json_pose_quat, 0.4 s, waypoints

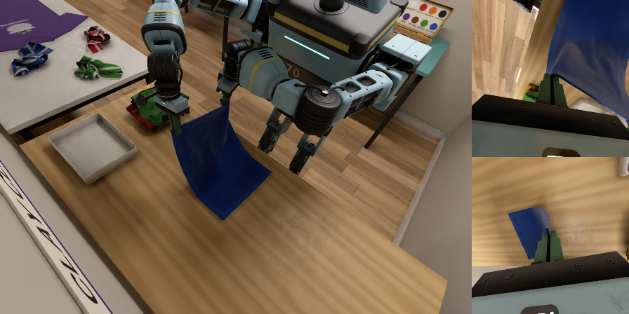R 540 -160 239, 5 21 -98, 2 -98 -21, 3. L 314 -157 242, -1 -17 -98, 97 25 -6, 3. Base. Camera 873 339 844, -51 -37 -78, -68 72 10
{"right": {"position": [0.540, -0.160, 0.239], "rotation": [0.104, -0.994, -0.005, -0.028], "gripper": 0.003}, "left": {"position": [0.314, -0.157, 0.242], "rotation": [0.049, 0.607, 0.790, -0.072], "gripper": 0.003}, "base": [0.000, 0.000, 0.000]}

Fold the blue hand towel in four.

{"right": {"position": [0.540, -0.159, 0.235], "rotation": [0.098, -0.995, -0.006, -0.028], "gripper": 0.001}, "left": {"position": [0.313, -0.156, 0.238], "gripper": 0.005}}
